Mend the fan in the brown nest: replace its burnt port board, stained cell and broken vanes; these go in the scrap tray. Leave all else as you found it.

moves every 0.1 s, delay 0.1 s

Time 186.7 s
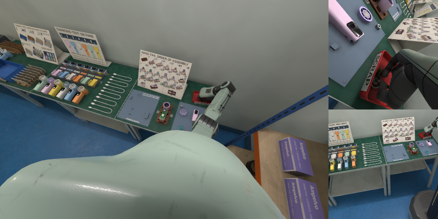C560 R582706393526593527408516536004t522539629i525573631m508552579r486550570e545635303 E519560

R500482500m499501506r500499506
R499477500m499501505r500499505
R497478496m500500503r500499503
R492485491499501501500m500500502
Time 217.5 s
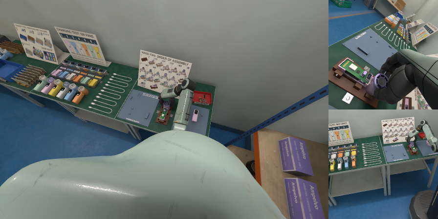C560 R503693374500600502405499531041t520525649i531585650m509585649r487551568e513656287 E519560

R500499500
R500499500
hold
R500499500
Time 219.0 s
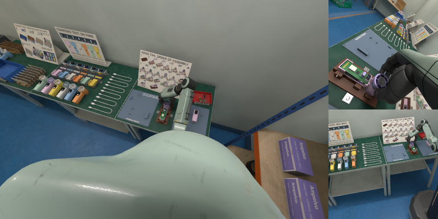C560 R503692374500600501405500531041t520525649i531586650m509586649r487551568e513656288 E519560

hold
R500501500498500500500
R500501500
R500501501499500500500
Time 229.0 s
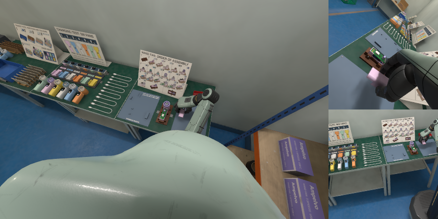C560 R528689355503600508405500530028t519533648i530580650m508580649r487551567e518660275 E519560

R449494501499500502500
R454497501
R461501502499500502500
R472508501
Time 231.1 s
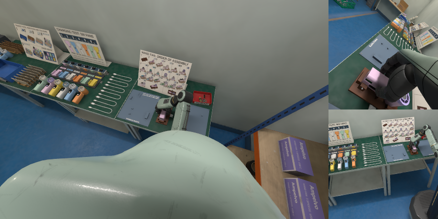C560 R497696355500600503405499530030t519532648i530581650m508581650r487551567e508663269 E519560

R502501500500500505500
R503501500501500505500
R502501500501500505500
R500501500501500503500
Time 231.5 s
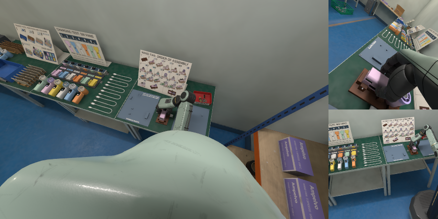C560 R497697355493600502405492530030t519532648i530581650m508581650r487551567e509662270 E519560

R499501500
R498502500500500498500
R498502500499500495500
R499503501498500494500
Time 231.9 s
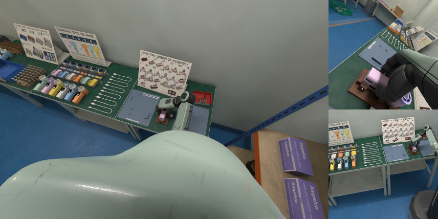C560 R497698355493600502405493530030t519532648i530581650m508581650r487551567e509662270 E519560

R499503501499500495500
hold
R500500500500500499500
hold
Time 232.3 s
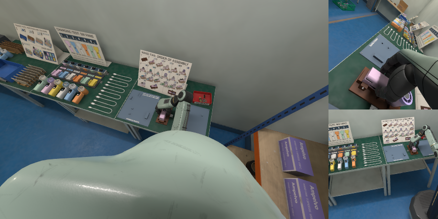C560 R497698356499600501405499530030t519532648i530581650m508581650r487551567e508662270 E519560

hold
R500504500t502528491i499485495m499486494
R500507500t503533489i498483495m499484494
R500508500t503533488i498483494m499483493
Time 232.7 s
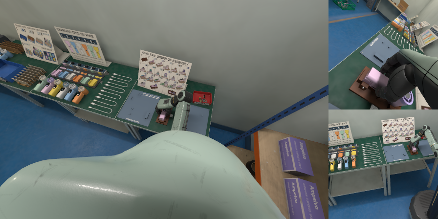C560 R497700356499600501405499530030t519532648i531581650m508581650r487551567e508662270 E519560

R500508500t503534488
R500511500
R500513500
R500513500
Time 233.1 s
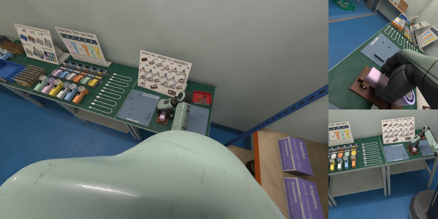C560 R497701356499600501405499530029t519532648i531580649m508580649r487551567e508663271 E519560

hold
hold
R500508500
R500504500
R500501500
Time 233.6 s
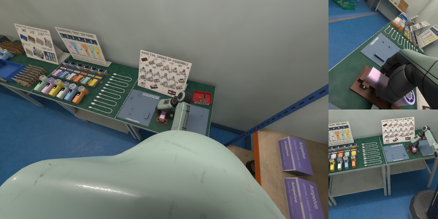C560 R497701356499600501405499530029t519532648i531581649m508580649r487551567e508663270 E519560

R500499500
R500498500
Rt504535488i498484496
R500498500
hold
R500498500
hold
Rt503526492i499487497m499487496
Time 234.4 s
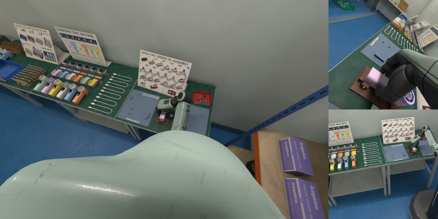C560 R497700355499600500405499530030t519532649i531581650m508581650r487551567e508663270 E519560

Rt501509498i500496499m500496499
Rt500499500i500501500m500500499
Rm500501500
hold
Rt500500499i500501500m500501500
Rt500498500i500503500m500503500
Rt500493500i500507500m500507500r500499504
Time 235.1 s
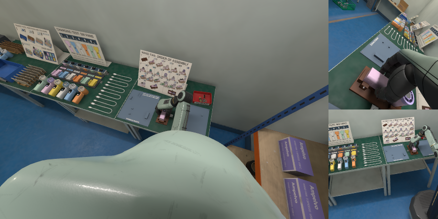C560 R497700356499600501405499530035t519529649i531583650m508583650r487551567e508662270 E519560

R500500500t500490500i500508500m500508500r500499506
Rt500493500i500505500m500505500r500499507
Rt500497500r500499507
Rt500501500r500499506
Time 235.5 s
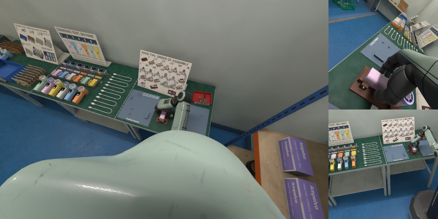C560 R497700356499600501405499530051t519521649i531591650m508591650r487550573e508662270 E519560

R500499500r500499505
R500494500
R501488500r500499501
R502483499
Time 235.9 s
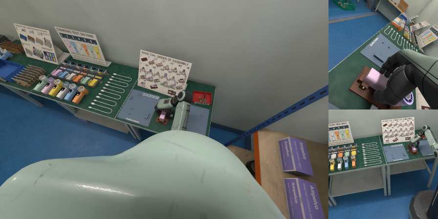C560 R497699356499600501405499530050t519522649i531591650m508591650r487549579e508662270 E519560

R504479499500501500500
R510479497501502499500
R518481495503503499500
R527479492504504498500
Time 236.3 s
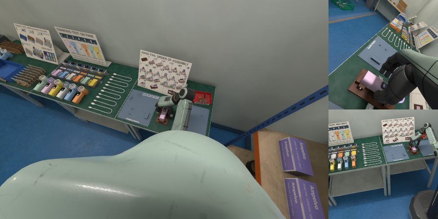C560 R499690355500600502405500532050t519522649i531591650m508591650r487548579e509662271 E519560

R534477490504505497500
R539481488505505497500
R542487487506506497500
R541494487506506497500
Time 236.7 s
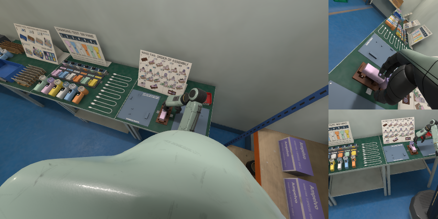C560 R514681351504599509408500538050t519522649i531591650m508591650r487548579e512663268 E519560

R538500488505506497500
R530502492504505497500
R520502495502503498500
R510502497
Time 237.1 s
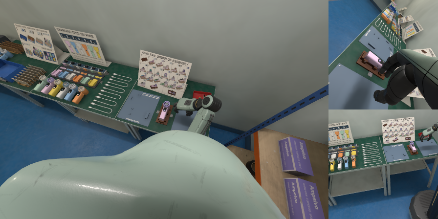C560 R530679346508598518411499546050t519522649i531591650m508591650r487548579e514663264 E519560

R503501499500500499500
hold
hold
hold
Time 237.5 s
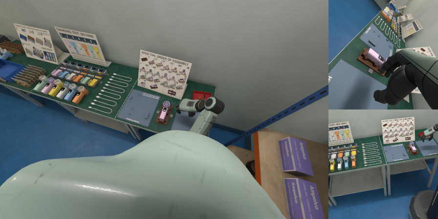C560 R533679346509598518412500547050t519522649i531591650m508591650r487548579e514663263 E519560

hold
hold
hold
hold
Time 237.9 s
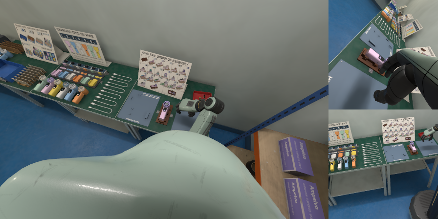C560 R533680346509598518412500547050t519522649i531591650m508591650r487548579e514663263 E519560

hold
hold
hold
hold
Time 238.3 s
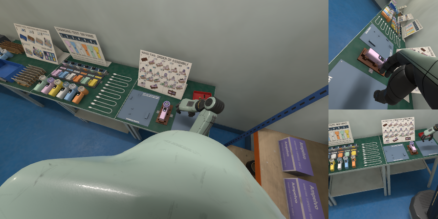C560 R533680346509598518412500547050t519522649i531591650m508591650r487548579e514663263 E519560

done
